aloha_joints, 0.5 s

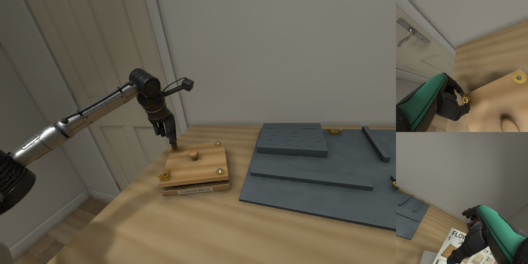R joints 133 84 -53 118 -94 91 -147, 450 -341 338, 43 0 -90, 90 0 43, 96, tips 15 -12 123, 21 106 124, 4 106 125, -13 107 122, -28 104 102. L joints 138 80 -106 96 74 -89 57, 544 476 70, -13 -13 -98, -73 -66 19, 10, tips 16 -29 124, 15 -65 126, 7 -43 74, -10 -41 66, -21 -40 60. Torso joints 113. Base. Head 39 11. Camera 217 59 332, 67 62 -42, 60 -78 -20
[2.406, 1.400, -1.842, 1.684, 1.298, -1.548, 0.987, 0.10, 0.016, -0.029, 0.124, 0.015, -0.065, 0.126, 0.007, -0.043, 0.074, -0.010, -0.041, 0.066, -0.021, -0.040, 0.060, 2.318, 1.465, -0.931, 2.063, -1.636, 1.594, -2.566, 1.00, 0.015, -0.012, 0.123, 0.021, 0.106, 0.124, 0.004, 0.106, 0.125, -0.013, 0.107, 0.122, -0.028, 0.104, 0.102, 0.113, 0.000, 0.000, 0.000, 0.680, 0.193]

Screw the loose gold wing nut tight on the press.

[2.347, 1.584, -1.771, 1.817, 1.344, -1.245, 0.473, 0.10, 0.014, -0.029, 0.125, 0.015, -0.064, 0.126, 0.006, -0.043, 0.073, -0.010, -0.041, 0.066, -0.021, -0.040, 0.060, 2.318, 1.465, -0.931, 2.062, -1.637, 1.594, -2.566, 1.00, 0.015, -0.012, 0.123, 0.021, 0.106, 0.124, 0.004, 0.106, 0.125, -0.013, 0.107, 0.122, -0.028, 0.104, 0.102, 0.113, 0.000, 0.000, 0.000, 0.679, 0.193]
